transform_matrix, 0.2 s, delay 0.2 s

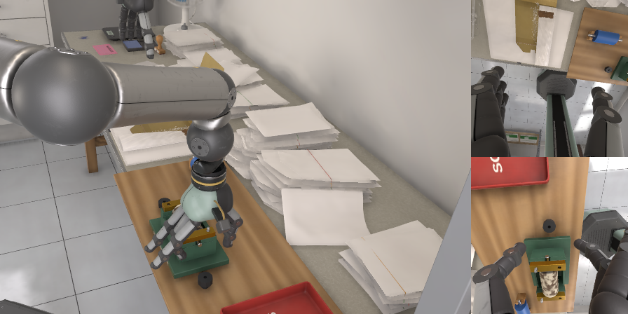R 476 -411 112, -1 0 -100, -100 6 1, 73, tips 0 -46 145, 23 103 129, 0 45 147, -23 100 131. L 543 133 321, 0 0 -100, 0 -100 0, 126, tips 0 76 145, 23 -74 147, 0 -74 147, -23 -74 147. Base. Camera 174 -1005 726, 43 73 -53, 88 -48 6
right matrix: -0.061 -0.998 -0.006 0.476 -0.998 0.061 -0.003 -0.411 0.003 0.006 -1.000 0.112; gripper: 0.073; thumb: 0.000 -0.046 0.145; index: 0.023 0.103 0.129; middle: 0.000 0.045 0.147; ring: -0.023 0.100 0.131
left matrix: 1.000 0.000 -0.002 0.543 0.000 -1.000 0.001 0.133 -0.002 -0.001 -1.000 0.321; gripper: 0.126; thumb: 0.000 0.076 0.145; index: 0.023 -0.074 0.147; middle: 0.000 -0.074 0.147; ring: -0.023 -0.074 0.147
base: 0.000 0.000 0.000

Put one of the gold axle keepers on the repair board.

right matrix: -0.060 -0.998 -0.010 0.486 -0.998 0.060 -0.004 -0.362 0.004 0.009 -1.000 0.121; gripper: 0.086; thumb: 0.000 -0.053 0.145; index: 0.023 0.102 0.129; middle: 0.000 0.051 0.147; ring: -0.023 0.103 0.129
left matrix: 1.000 0.000 -0.002 0.544 0.000 -1.000 0.001 0.133 -0.002 -0.001 -1.000 0.320
